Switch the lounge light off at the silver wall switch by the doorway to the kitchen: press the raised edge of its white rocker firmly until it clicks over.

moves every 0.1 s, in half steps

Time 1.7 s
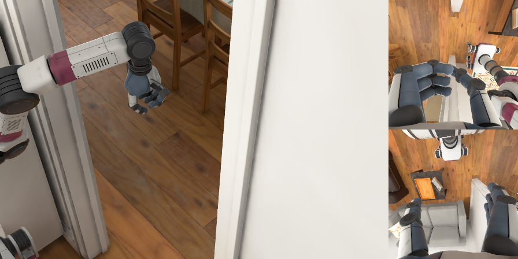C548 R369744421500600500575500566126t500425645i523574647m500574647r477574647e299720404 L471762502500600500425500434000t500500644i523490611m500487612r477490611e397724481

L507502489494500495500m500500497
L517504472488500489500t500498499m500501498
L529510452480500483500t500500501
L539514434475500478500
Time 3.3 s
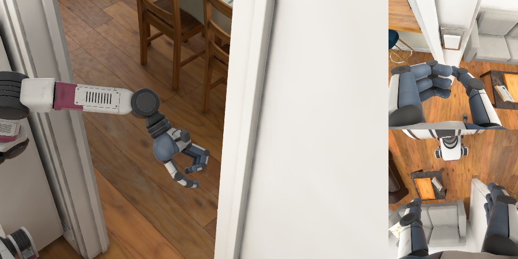C548 R369744421500600500575500566126t500425645i523574647m500574647r477574647e299720404 L506773446555559441427500432000t500500645i523489608m500489608r477489608e395725477

L541506448474500476500e530504518
L536506458477500480500e529508514
L530504468485498486500e525510505
L524502474
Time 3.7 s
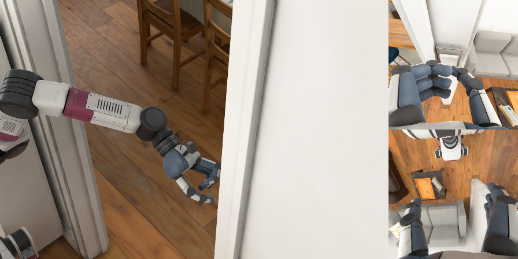C548 R369744421500600500575500566126t500425645i523574647m500574647r477574647e299720404 L514774437562542434427500431000t500500645i523489608m500489608r477489608e401726479

L519500480
L516500483
L514500485
L513500488
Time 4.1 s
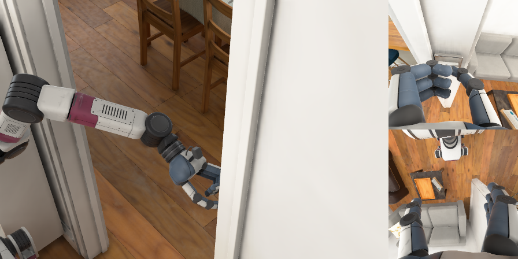C548 R369744421500600500575500566126t500425645i523574647m500574647r477574647e299720404 L517773433563541434428500431000t500500645i523489608m500489608r477489608e404729478

L508500491
hold
Lt500501501
hold
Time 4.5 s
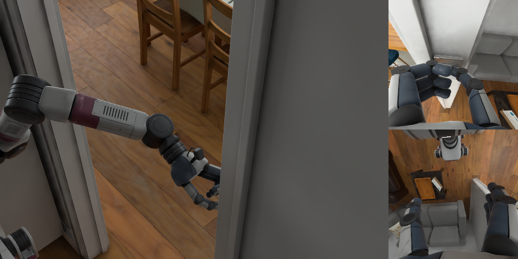C548 R369744422500600500575500566126t500425645i523574647m500574647r477574647e299720404 L518773432563541434428500431000t500499644i523489608m500489608r477489608e405729477

Lt500501502
L499500502
L482502522t500502502
L457502546
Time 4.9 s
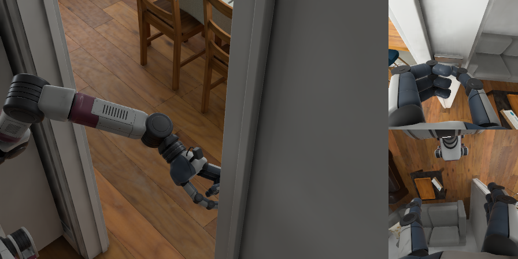C548 R369744421500600500575500566126t500425645i523574647m500574647r477574647e299720404 L517774434563541434428500431000t500500646i523489608m500489608r477489608e404728479

L433498570e446462535
L425498579t500500499e439468518
L436500565e445484489
L454502547e461498474
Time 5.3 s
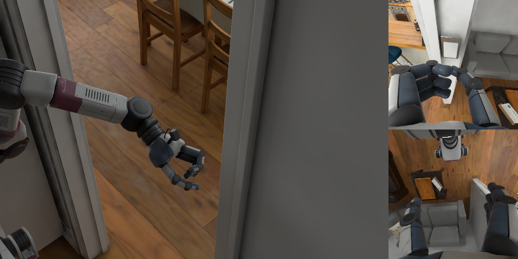C548 R369744422500600500575500566126t500425645i523574647m500574647r477574647e299720404 L504773447564540434428500431000t500500645i523489608m500489608r477489608e392722482

L476502524e481502478
hold
L501500502
hold
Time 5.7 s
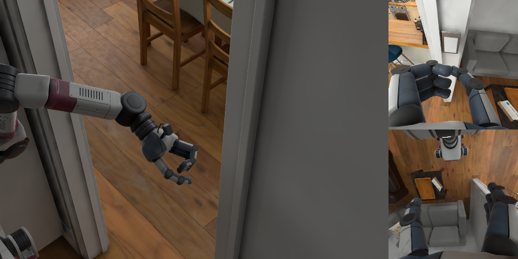C548 R369744422500600500575500566126t500425645i523574647m500574647r477574647e299720404 L500773452563540434428500431000t500500645i523489608m500489608r477489608e389722479

hold
hold
hold
hold
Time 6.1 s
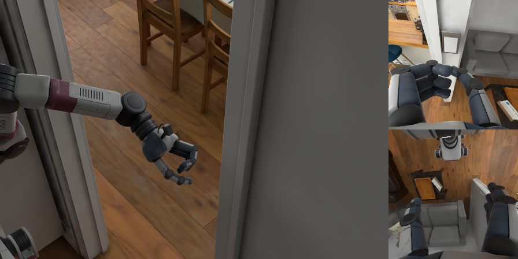C548 R369744421500600500575500566126t500425645i523574647m500574647r477574647e299720404 L500773451563541434428500431000t500500645i523489608m500489608r477489608e389722479

L500500500
hold
hold
hold
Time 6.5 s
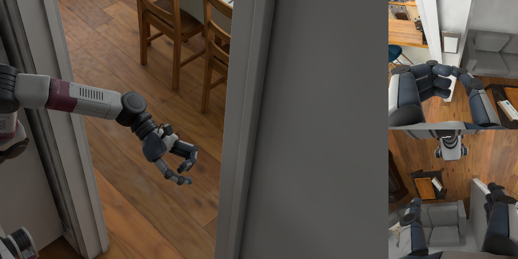C548 R369744421500600500575500566126t500425645i523574647m500574647r477574647e299720404 L500773451563541434428500431000t500500645i523489608m500489608r477489608e389722479

hold
hold
hold
hold
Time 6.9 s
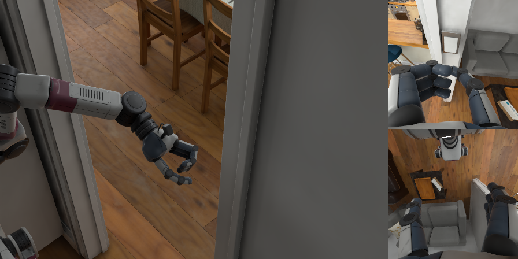C548 R369744421500600500575500566126t500425645i523574647m500574647r477574647e299720404 L500773451563541434428500431000t500500645i523489608m500489608r477489608e389722479

hold
hold
hold
hold
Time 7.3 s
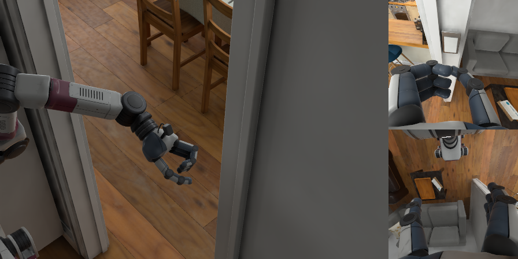C548 R369744421500600500575500566126t500425645i523574647m500574647r477574647e299720404 L500773451563541434428500431000t500500645i523489608m500489608r477489608e389722479

done
